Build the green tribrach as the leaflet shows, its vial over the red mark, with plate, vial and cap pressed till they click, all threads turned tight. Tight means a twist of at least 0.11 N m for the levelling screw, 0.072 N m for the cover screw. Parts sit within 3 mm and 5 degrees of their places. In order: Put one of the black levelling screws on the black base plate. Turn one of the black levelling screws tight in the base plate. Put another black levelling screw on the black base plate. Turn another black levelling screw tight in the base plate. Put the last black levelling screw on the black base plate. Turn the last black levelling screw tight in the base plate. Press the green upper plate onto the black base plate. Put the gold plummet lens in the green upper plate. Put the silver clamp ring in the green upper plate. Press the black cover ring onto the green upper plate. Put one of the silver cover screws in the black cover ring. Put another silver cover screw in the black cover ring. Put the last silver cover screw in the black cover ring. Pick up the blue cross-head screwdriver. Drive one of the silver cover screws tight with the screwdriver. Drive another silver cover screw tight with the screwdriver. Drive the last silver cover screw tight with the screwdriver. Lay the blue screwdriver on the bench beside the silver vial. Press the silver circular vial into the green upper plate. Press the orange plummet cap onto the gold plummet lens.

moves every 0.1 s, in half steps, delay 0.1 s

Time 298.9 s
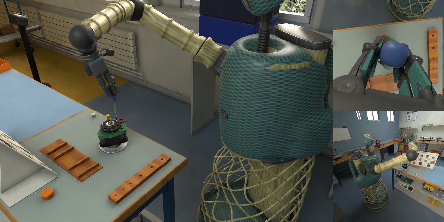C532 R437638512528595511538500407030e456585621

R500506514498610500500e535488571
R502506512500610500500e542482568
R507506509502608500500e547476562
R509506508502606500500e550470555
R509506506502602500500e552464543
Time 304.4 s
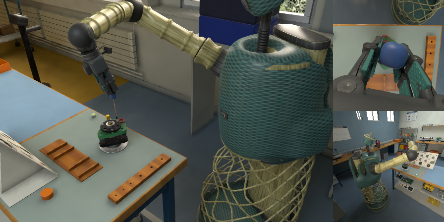C532 R437635512526595517555499416030e455587619

R500500498
hold
hold
R502500498500500502500
R500504498
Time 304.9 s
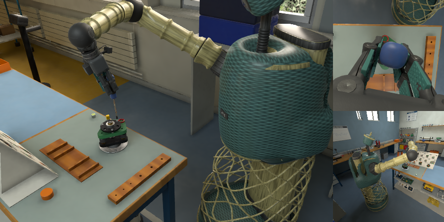C532 R437636512526595516555499416030e455586619

R502508498500500502500
R502510500
R500510500
R498508498500504500500
R500506502500524500500
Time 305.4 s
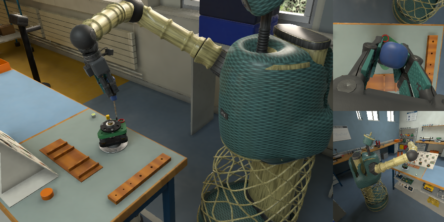C532 R438638512525596516555500416030e455587619

R497506504500550500500
R496506510498580500500e517498545
R498506512498602500500e526496563
R504506511500610502500e536488569
R507506507502610502500e540480563
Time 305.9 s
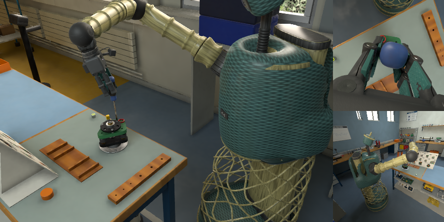C532 R437638514530595499500499400030e459585629

R507506507502608500500e545476560
R505506507500606498500
R505506507500602498500
R507506505500598498500e551460535
R510506502502596498500e551452520
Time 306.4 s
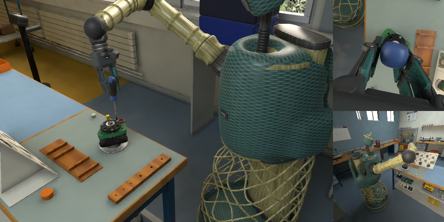C532 R438638516515595474415499447030e472578644

R510506500502594498500e554440505
R511506498502592498500e557430489
R511506496502592498500e559420471
R511506494502592498500
R509506495501592496500
